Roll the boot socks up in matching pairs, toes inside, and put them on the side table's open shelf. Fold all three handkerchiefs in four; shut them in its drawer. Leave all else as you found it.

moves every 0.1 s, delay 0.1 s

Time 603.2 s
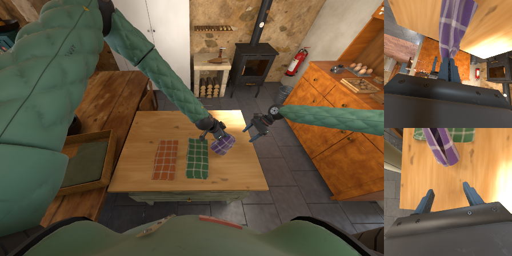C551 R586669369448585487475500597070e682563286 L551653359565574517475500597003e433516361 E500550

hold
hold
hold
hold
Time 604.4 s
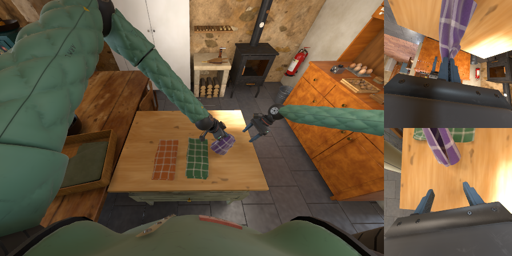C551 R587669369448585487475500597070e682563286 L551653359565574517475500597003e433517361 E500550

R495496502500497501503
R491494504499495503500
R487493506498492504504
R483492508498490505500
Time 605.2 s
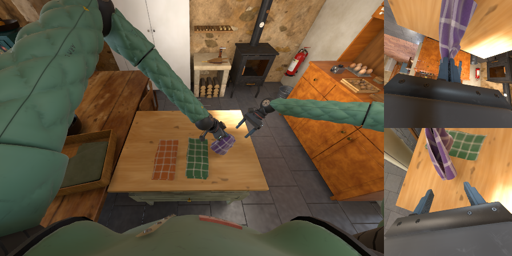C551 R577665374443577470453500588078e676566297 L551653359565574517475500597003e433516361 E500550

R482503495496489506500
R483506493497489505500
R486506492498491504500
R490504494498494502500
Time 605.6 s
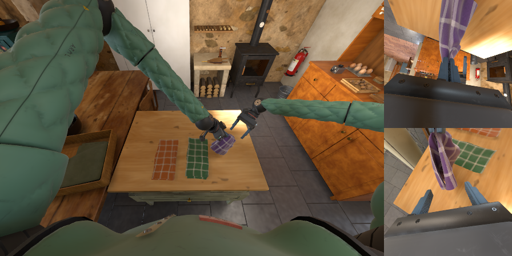C551 R569668372444570456439500579078e670570305 L551653359565574517475500597003e433516361 E500550

R494502495499496501500
R497500497
R499499498
R499498499500500500500
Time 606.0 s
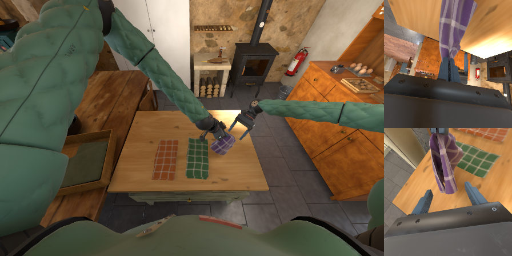C551 R567669371445569453435500576078e668573308 L551653359565574517475500597003e433516361 E500550

hold
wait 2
R498500498500499500500
R498501497500497500500e491503511
R496502497500494500500e488502515
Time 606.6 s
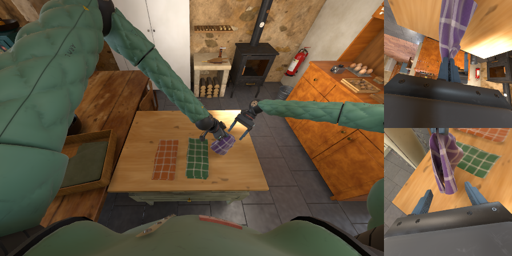C551 R567669371445568452434500575078e668573308 L551653359565574517475500597003e433516361 E500550

R495504496500492500497
R493507494500492500500
R493508493500493499500
R493507493500494500500
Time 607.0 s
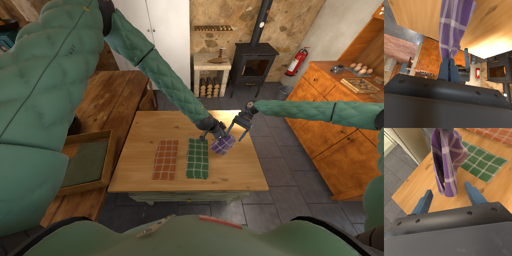C551 R565673369451568445425500567078e664574313 L551653359565574517475500597003e433516361 E500550

R493507492500496500500
R494506492500498500495
R495505493
R496503495
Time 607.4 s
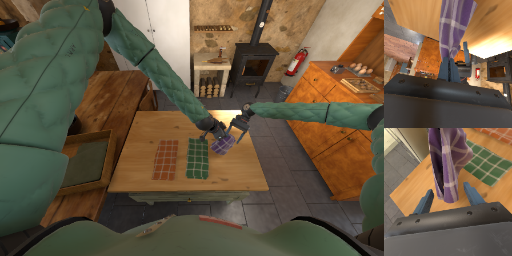C551 R563676366453568443423500563073e663576314 L551653359565574517475500597003e433516361 E500550

R497502497
hold
hold
hold
hold
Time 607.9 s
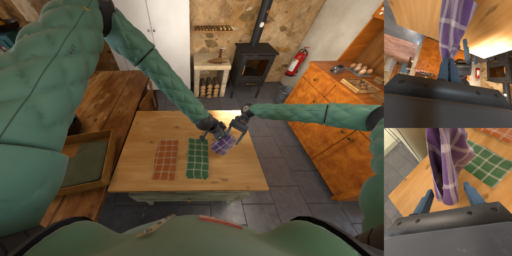C551 R562677366453568443423500564073e662577315 L551653359565574517475500597003e433516361 E500550

hold
R499498498
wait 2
R500498499
hold
R499498499500500499487
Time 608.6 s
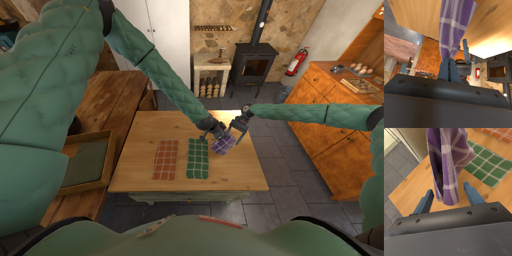C551 R562677365453568443423500564073e663577314 L551653359565574517475500597003e433516361 E500550

hold
R499498499500500500500
hold
hold
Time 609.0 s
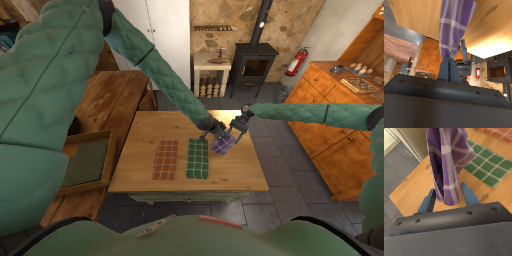C551 R562677365454568443423500564060e662576314 L551653359565574517475500597003e433516361 E500550

R499499499500500500488
hold
hold
R499498499500500500488
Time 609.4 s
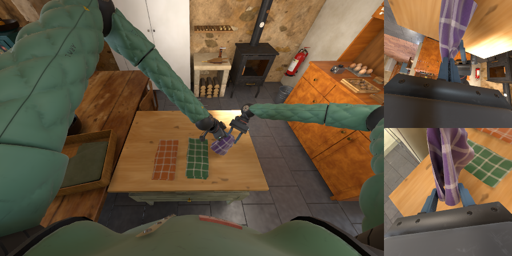C551 R562677365453568443423500564048e662577314 L551653359565574517475500597003e433516361 E500550

hold
R499498499500500500490
R499498499501500500490
R499499499501500499497
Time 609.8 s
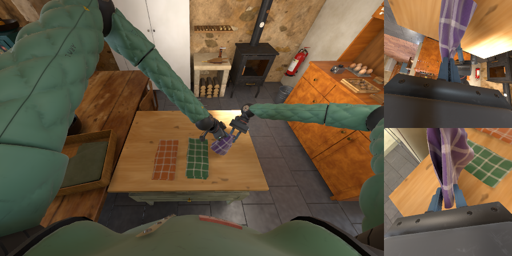C551 R562677365453568443423500564026e663577314 L551653359565574517475500597003e433516361 E500550

hold
R499498499500500500500
hold
hold
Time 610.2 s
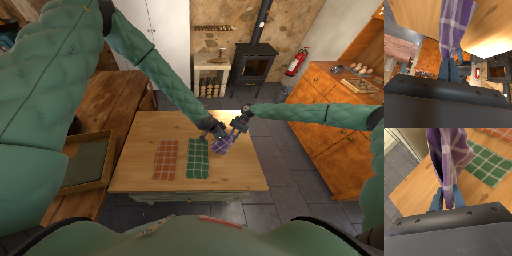C551 R562677365454568444423500564023e663577314 L551653359565574517475500597003e433516361 E500550

R499499499500500500490
hold
R499498498500500500497
hold
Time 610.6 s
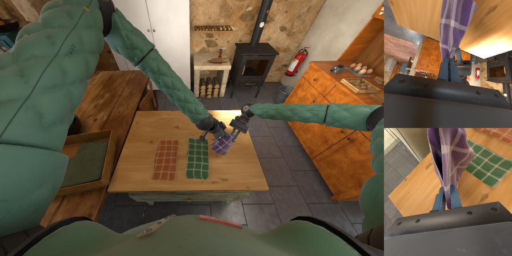C551 R562677365453568444423500564010e663577314 L551653359565574517475500597003e433516361 E500550

hold
R499499499500500500495
R499499499500500500495
hold
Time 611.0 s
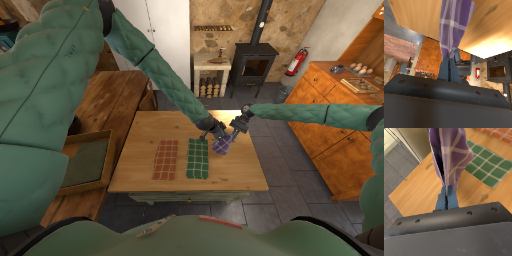C551 R562677365453568443423500564004e663577314 L551653359565574517475500597003e433516361 E500550

hold
hold
R499498499500500499490
hold
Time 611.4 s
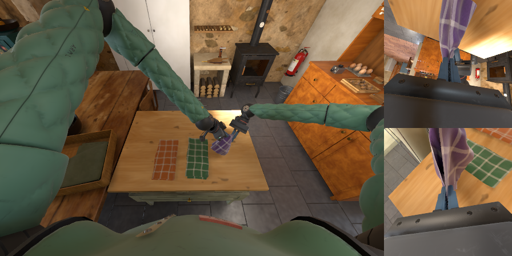C551 R562677365454568443423500564003e663577314 L551653359565574517475500597003e433516361 E500550

R499498499500500500500
hold
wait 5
R500499499500502500500
R500499499500504500500
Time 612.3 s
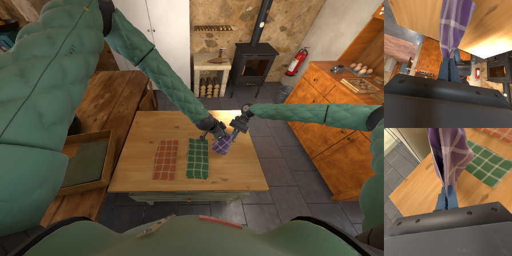C551 R562677365453568444423500564003e663577314 L551653359565574517475500597003e433516361 E500550

R499498497500507500500e501500499
R499498496500510500500
R500498496500513500500
R500498496500515501500
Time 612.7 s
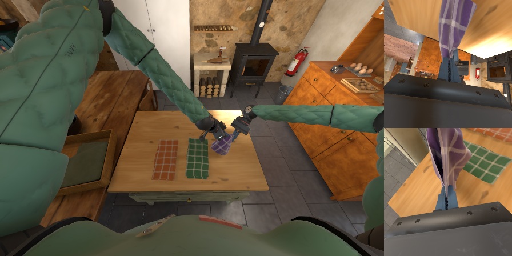C551 R562676364447568449431500573003e665576311 L551653359565574517475500597003e433516360 E500550

R500498496500516501500
R499498496500516501500
R499498496500517500500e510500485
R500498495500517500500e510498485
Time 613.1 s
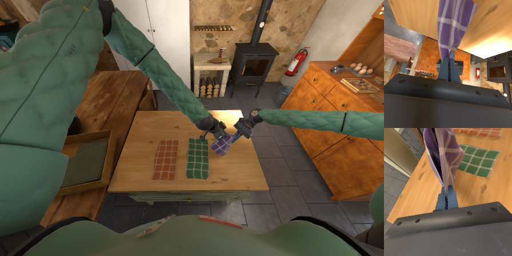C551 R562676363436567463450500587003e671576303 L551653359565574517475500597003e433516361 E500550

R499498495500516500500
R500499495500516500500
R499499496500514500500
R500498496500512500500
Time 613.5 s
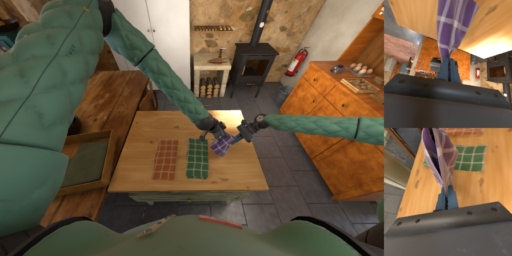C551 R563676362429567479472500596003e676574295 L551653359565574517475500597003e433516361 E500550

R499498497500509500500
R499498498501505500500
R499499498500502500500
R499499499500501500500
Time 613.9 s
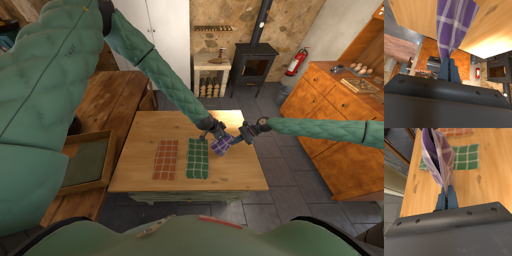C551 R563676361427567487483500599003e679574290 L551653360565574517475500597003e433516361 E500550

hold
hold
R499498498500500500510
R499498498500500500509
